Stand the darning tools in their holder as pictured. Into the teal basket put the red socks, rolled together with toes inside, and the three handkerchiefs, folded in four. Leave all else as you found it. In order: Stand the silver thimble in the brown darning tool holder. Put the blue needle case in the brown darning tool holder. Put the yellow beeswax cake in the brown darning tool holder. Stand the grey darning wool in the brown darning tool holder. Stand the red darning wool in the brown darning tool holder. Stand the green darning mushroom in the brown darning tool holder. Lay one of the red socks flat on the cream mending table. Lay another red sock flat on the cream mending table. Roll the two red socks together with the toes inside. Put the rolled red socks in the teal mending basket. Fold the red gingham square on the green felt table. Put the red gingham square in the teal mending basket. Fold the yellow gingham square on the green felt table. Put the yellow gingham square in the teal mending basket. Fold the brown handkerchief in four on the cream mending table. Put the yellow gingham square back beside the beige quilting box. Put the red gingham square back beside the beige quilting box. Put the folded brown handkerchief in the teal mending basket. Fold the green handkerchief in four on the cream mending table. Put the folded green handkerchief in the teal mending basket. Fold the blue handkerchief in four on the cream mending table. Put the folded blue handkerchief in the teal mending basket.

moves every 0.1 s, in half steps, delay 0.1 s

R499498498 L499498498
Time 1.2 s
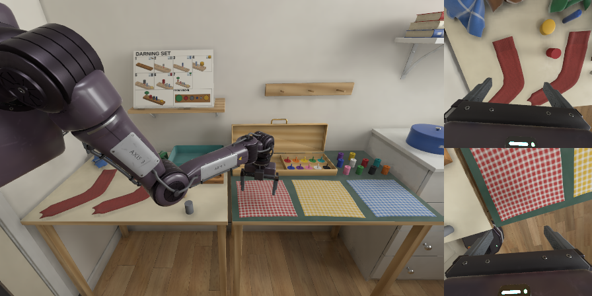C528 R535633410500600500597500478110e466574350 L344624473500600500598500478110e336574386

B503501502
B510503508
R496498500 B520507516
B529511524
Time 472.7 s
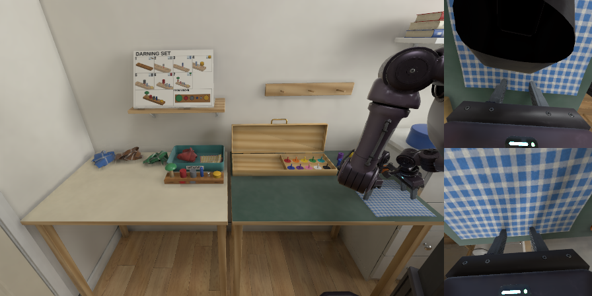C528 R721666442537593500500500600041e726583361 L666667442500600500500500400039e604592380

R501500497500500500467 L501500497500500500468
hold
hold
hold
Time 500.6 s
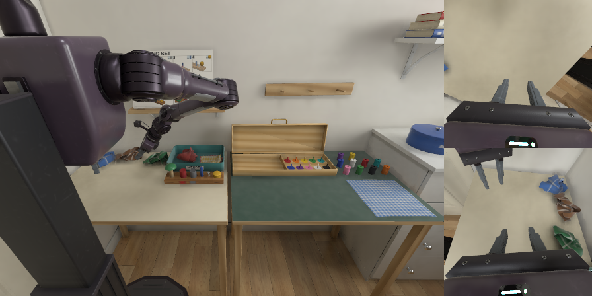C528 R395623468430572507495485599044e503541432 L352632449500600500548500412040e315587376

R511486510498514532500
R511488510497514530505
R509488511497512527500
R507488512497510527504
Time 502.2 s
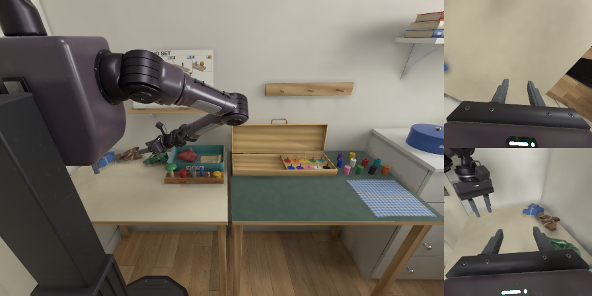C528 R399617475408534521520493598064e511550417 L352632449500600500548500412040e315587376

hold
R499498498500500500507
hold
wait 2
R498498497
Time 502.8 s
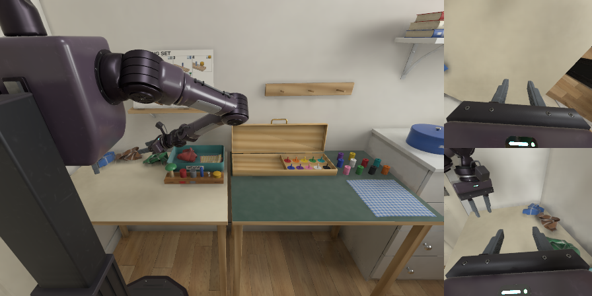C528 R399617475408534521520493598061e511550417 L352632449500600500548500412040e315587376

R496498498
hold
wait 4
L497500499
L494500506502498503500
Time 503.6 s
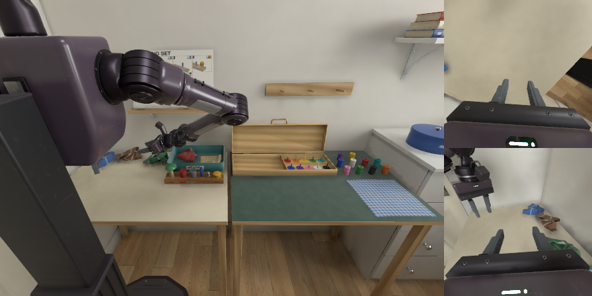C528 R399617475408534521520493598061e511551417 L352632449500600500548500412040e315587376

L490502515504494507500
L481506527506492510500e503502512
L475508540511490514500e507504512
L470508552515486517500e506502518
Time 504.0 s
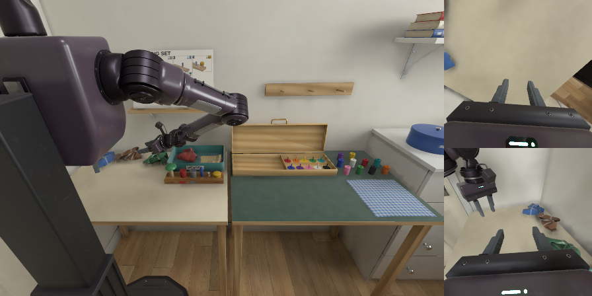C528 R399617475408534521520493598061e511551417 L349634454493600503552506415040e315587378

L468506563519482517500e504502523
L467506573523482519500e504502526
L468504584526482517500e505500527
L472504593531482514500e507500531
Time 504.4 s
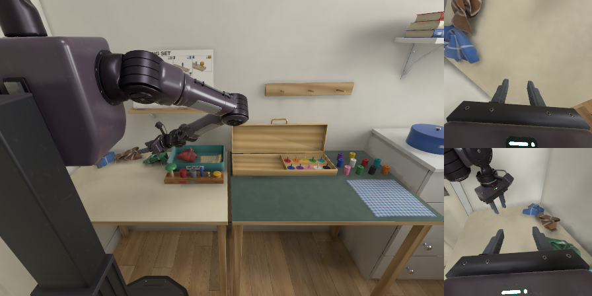C528 R399617475408534521520493598061e511551417 L342635469478596516560526424040e315588383

L477504599536482509500e506500534
L486504601537482504500e506498534
L494504601537484497500e506496534
L504504597537486488500e506496534
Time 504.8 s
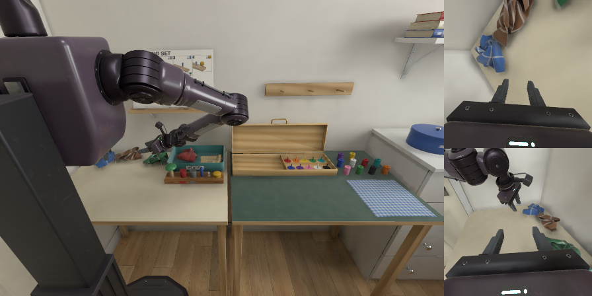C528 R399617475408534521520493598061e511551417 L338637491470588536568546443040e316587390

L513508592535488481500e506494534
L521510583530490476500e507494535
L529512573526492469500e505492536
L534514561520492463500e504492535
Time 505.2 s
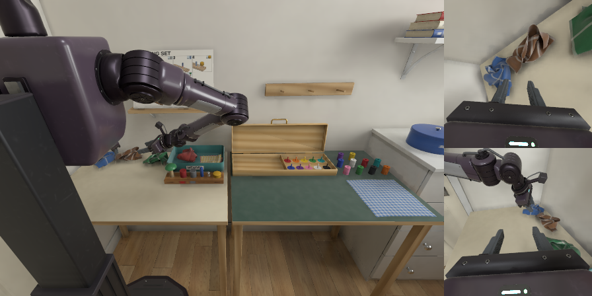C528 R399617475408534521520493598061e511551417 L341639511478582553579547461040e316586398

L537516548513492460500e505490532
L540516537508494458500e505490532
L540514525503494459500e504490530
L537512515500492461500e505490527
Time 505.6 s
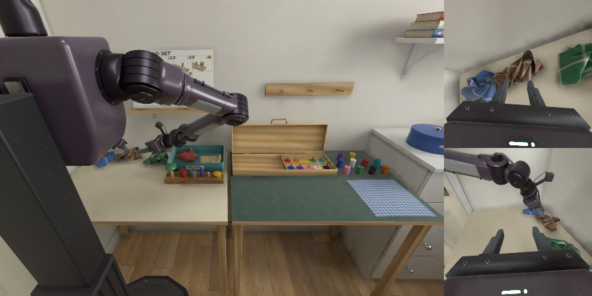C528 R399617475408534521520493598061e511551417 L350643522498580560592524470040e317584405

L535510507495494464500e505490527
L530508503492494467500e505490525
L523506500493494472500e505492520
L517502497494496478500e503492517
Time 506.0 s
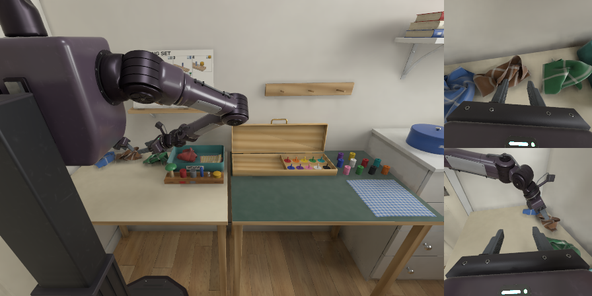C528 R399617475408534521520493598061e511551417 L357646524516581557597498475040e317582410

L511500496496498486500e503494512
L505498497498498492500e503496510
hold
L501498497
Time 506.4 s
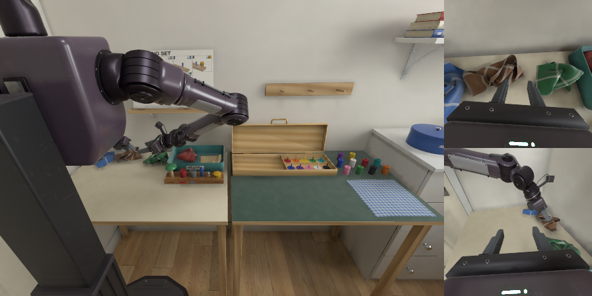C528 R399617475408534521520493598061e511550417 L359646523523580555597489477040e317581411

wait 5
L496498498
hold
hold
L501502497500504500482
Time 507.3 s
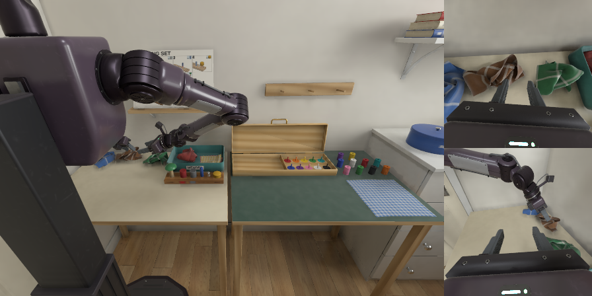C528 R399617475408534521520493598061e511551417 L359646523523580555597489477040e317581411

L501512502502514496500
L500524504504526495500
L499530505506532494500
L501530506505530492500
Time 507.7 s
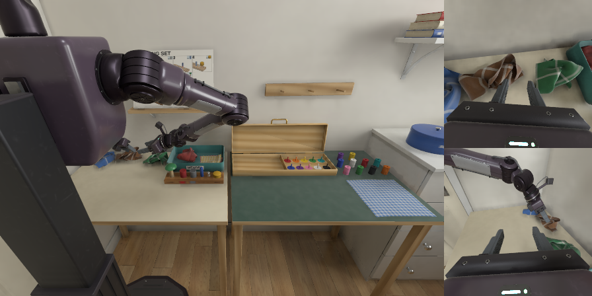C528 R399617475408534521520493598061e511551417 L359649524530579553593487467034e317579414

L511530510503526494500
L517528513502518496500
L512514509502510499500
L504502500
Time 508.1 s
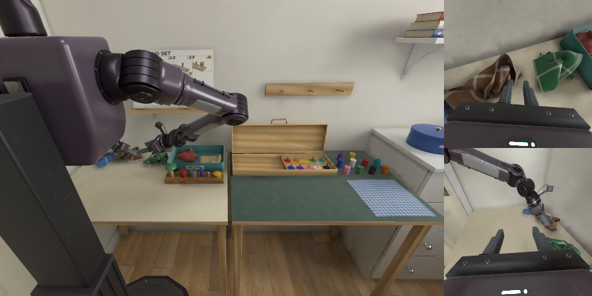C528 R399617475408534521520493598061e511551417 L361656527543576549585484449022e321575423

hold
hold
hold
hold
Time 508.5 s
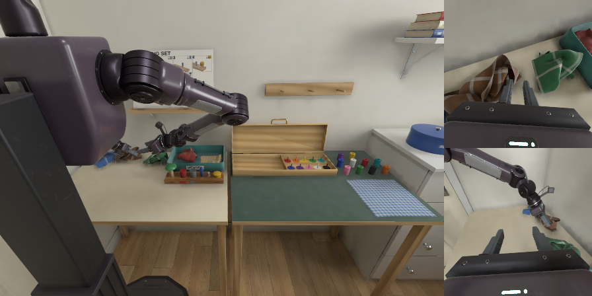C528 R399617475408534521520493598061e511550417 L362657527544576548584485448022e322574424

L506508506
L512518512
L513518511
L509514507
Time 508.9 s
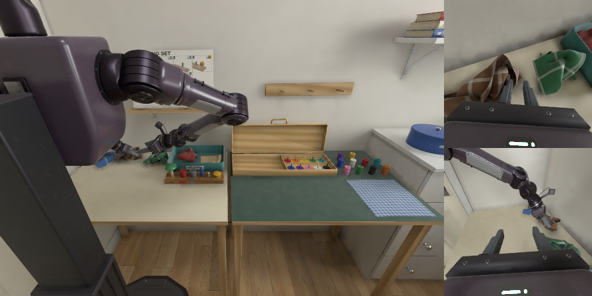C528 R399617475408534521520493598061e511551417 L363659529544576548584485448022e326573428

L505504501
hold
hold
L497498495
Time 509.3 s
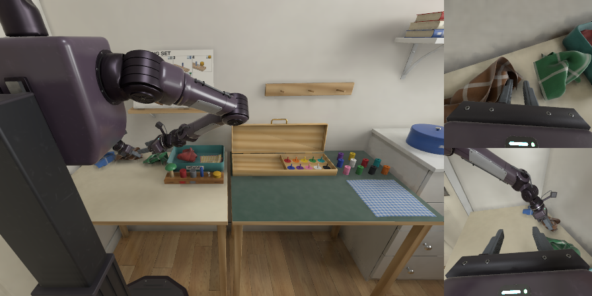C528 R399617475408534521520493598061e511550417 L364661531544576548584485448022e330570431

hold
hold
hold
hold
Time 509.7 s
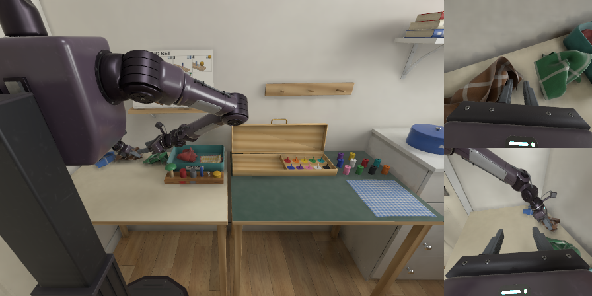C528 R399617475408534521520493598061e511550417 L364662531544576548584485448022e330570432

L500494493
L499494491
hold
hold
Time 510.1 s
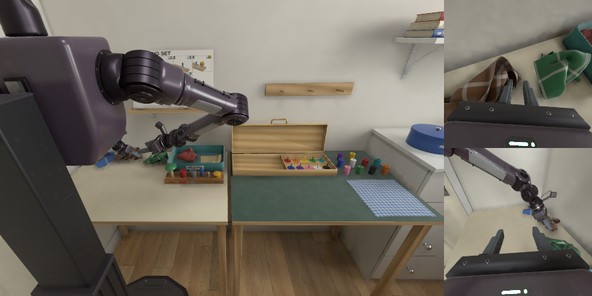C528 R399617475408534521520493598061e511550417 L364661530544576548584485448022e329571431

hold
hold
L500496496500500500478
hold
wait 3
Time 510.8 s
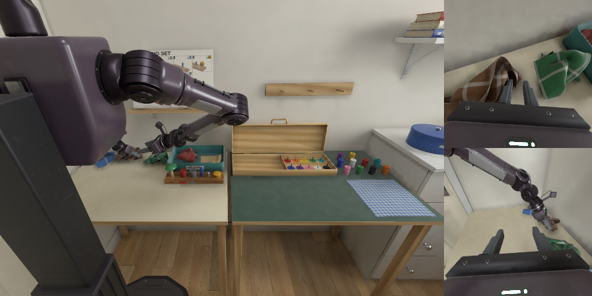C528 R399617475408534521520493598061e511550417 L364661530544576548584485448021e329571431

hold
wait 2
L498496497
L495496499
L495496499
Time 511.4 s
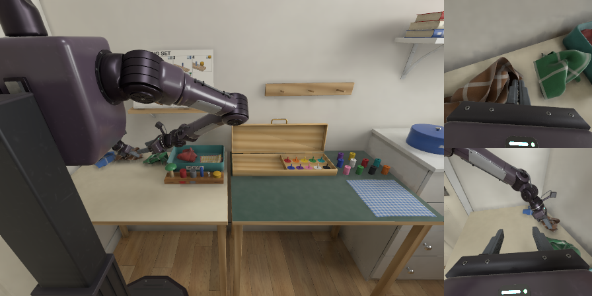C528 R399617475408534521520493598061e511550417 L364661530544576548584485448002e329570431

L496496498
L498498497
hold
hold
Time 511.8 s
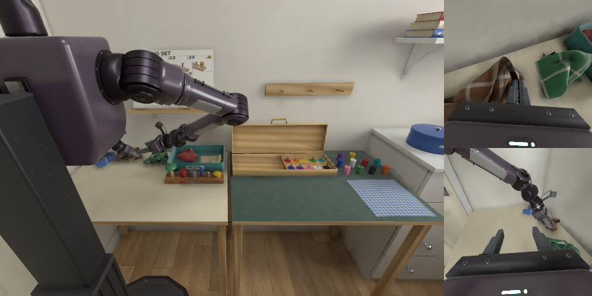C528 R399617475408534521520493598061e511550417 L363661531544576548584485448002e330569433

hold
L499478494503500501500
L499458494504502502500
L496446493505504504500
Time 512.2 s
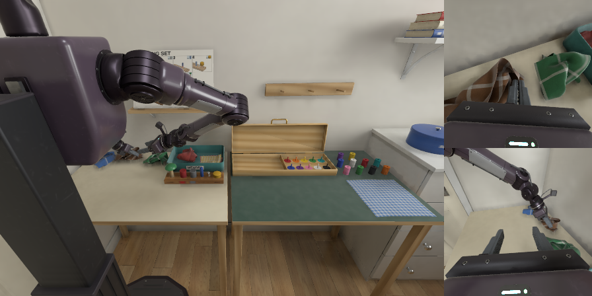C528 R399617475408534521520493598061e511550417 L363659531543576549584486448002e328571431

L500438496508506505500
L500434496510508506500
L499430494510508508500
L496426493510506508500
